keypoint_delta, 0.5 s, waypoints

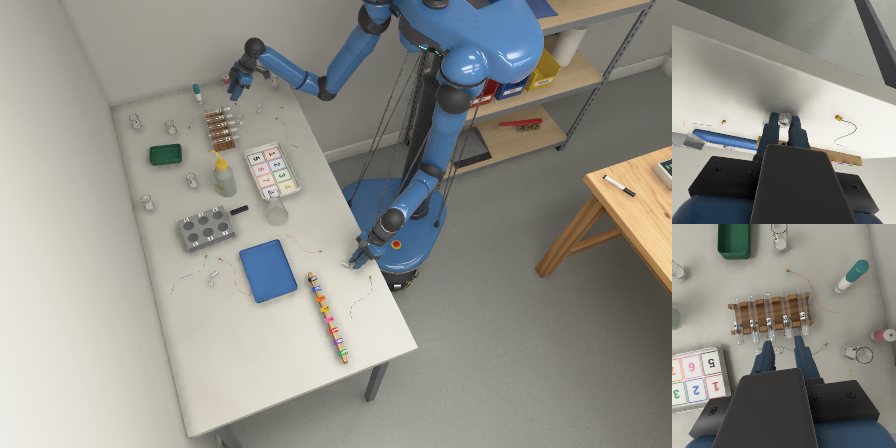R -354 1459 1494, -46 88 -15, -36 -3 93, 30. L 122 1595 833, -50 82 -29, 52 1 -85, 17. Base. Camera 1616, 3 85 53, 100 -3 0

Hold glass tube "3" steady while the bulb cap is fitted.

R469515503515505499516508500 L501481502491500514509501485 B500500500
